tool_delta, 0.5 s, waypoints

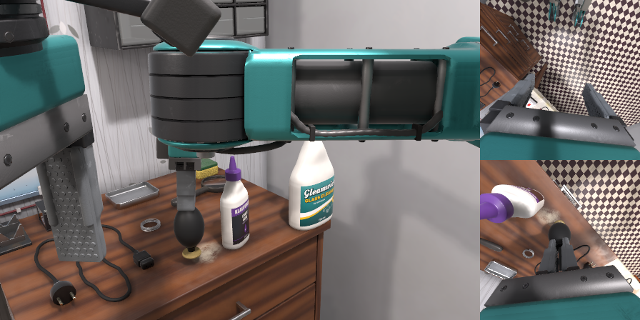R -101 303 613, -9 100 -1, 7 0 -100, 12. L -110 134 166, 0 100 0, -11 0 -99, 94. Camera 426, -1 36 93, 100 4 0

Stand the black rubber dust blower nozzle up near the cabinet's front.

R501500509500500500496 L500500500
